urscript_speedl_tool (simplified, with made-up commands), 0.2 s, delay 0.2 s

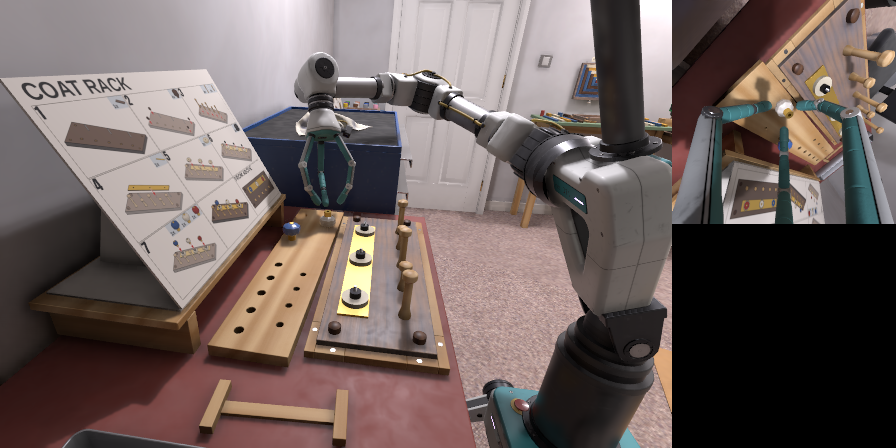R -10 291 751, 10 89 -45, 19 -47 -87, 43, tips 0 -28 200, 24 14 200, -24 14 199. Base. Camera 362, 1 42 91, 100 -3 0

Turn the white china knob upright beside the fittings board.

speedl(in_tool([0.000, 0.000, 0.000, 0.00, 0.00, 0.00]), a=5)
rq_move(191)
set_thumb([0.000, 0.000, 0.000])
set_index([0.000, 0.000, 0.000])
set_middle([0.000, 0.000, 0.000])
set_base([0.000, 0.000, 0.00])
